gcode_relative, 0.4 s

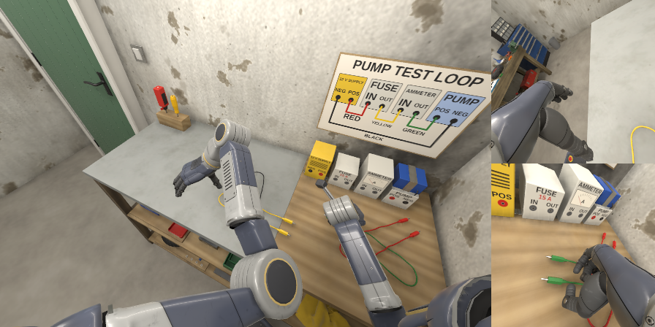R 434 -362 42, 13 4 -99, 31 -95 1, 11, tips 18 29 106, 17 65 108, 6 43 74, -10 40 66, -22 39 60. L 498 113 196, 1 -1 -100, -3 -100 1, 96, tips 15 12 123, 21 -106 124, 4 -106 125, -13 -107 122, -28 -104 102. Base. Camera 113 -7 687, 70 -4 -72, -6 -100 0

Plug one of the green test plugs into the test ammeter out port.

T1 G91 G1 X14.6 Y3.1 Z-39.0 A0.0 B0.0 C0.0 S11.2
